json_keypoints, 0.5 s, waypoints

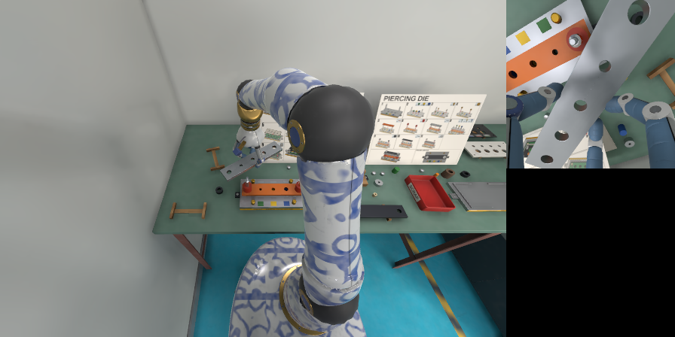R 483 159 155, 0 0 -100, 82 57 0, 44, tips 0 -43 147, 16 17 143, -16 17 143. Base. Camera 16 151 687, 61 0 -79, 0 -100 0
{"arm": {"points": [482.7, 159.0, 274.9, 456.6, 141.4, 154.8, 509.2, 177.4, 155.1], "thumb": [0.0, -42.8, 146.5], "index": [15.9, 16.9, 142.8], "middle": [-16.4, 17.1, 142.7]}, "base": [0.0, 0.0, 0.000]}

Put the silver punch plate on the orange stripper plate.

{"arm": {"points": [442.8, 99.9, 291.4, 418.0, 94.7, 171.6, 465.9, 104.9, 171.2], "thumb": [0.0, -15.1, 138.1], "index": [6.8, 0.2, 134.9], "middle": [-8.3, 0.2, 135.6]}, "base": [0.0, -0.1, 0.000]}
